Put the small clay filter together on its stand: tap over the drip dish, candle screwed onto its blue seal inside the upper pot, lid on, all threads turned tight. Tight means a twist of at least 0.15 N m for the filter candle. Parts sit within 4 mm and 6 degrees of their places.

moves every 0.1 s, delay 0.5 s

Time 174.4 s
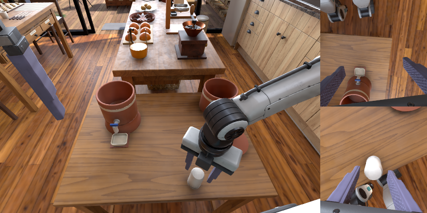C547 R525628297500600500584500446060e593530310 L436554291500600500403500475128e379500244 E485547

hold
R500499501500500500460
R500499501500500500490
R500499500500500500490
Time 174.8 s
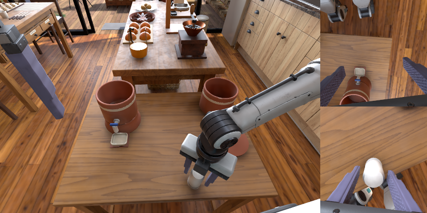C547 R525635296500600500584500446060e591534311 L436554291500600500403500475128e379500244 E485547

R500500500500500500490
R500500500
hold
hold
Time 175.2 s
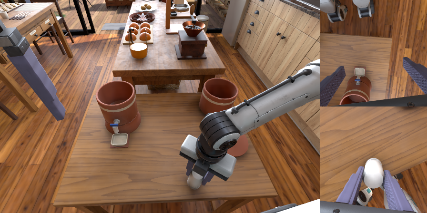C547 R525636297500600500584500446043e591534311 L436554291500600500403500475128e379500244 E485547

hold
R502491505
R506482513
R511476526
R515472537
R518471542
R519471543
R519471544
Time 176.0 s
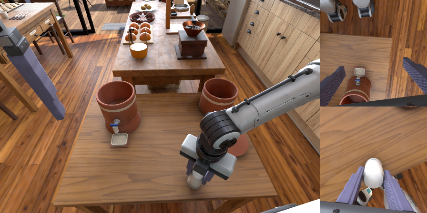C547 R525636297500600500584500446043e591533311 L436554291500600500403500475128e379500244 E485547

R519472544
R519473545e505491494
R519474545e500491498
R519475545e497493501
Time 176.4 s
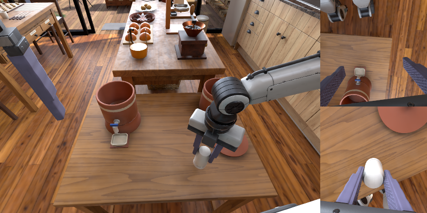C547 R532623312500600499584500446043e601527304 L436554291500600500403500475128e379500244 E485547

R519476546e493493504
R520478547
R520480547
R520483548
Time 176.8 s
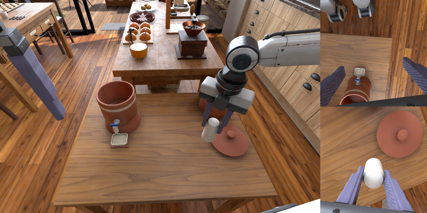C547 R540611332500600499584500446043e606524299 L436554291500600500403500475128e379500244 E485547

R521487549
R521495550
R521505549e469507520
R517523540e470513518
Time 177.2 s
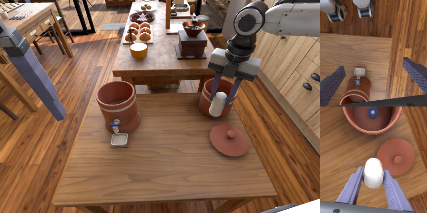C547 R549600352500600499584500446043e603521301 L436554291500600500403500475128e379500244 E485547

R512539529
R507549516
R502551506
R501542501
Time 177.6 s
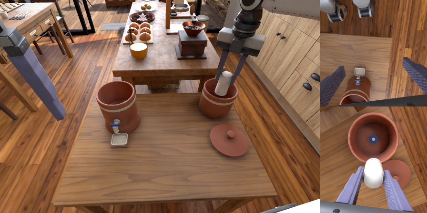C547 R557595371500600499584500446043e594522308 L436554291500600500403500475128e379500244 E485547

R500528500
R500514500
hold
hold
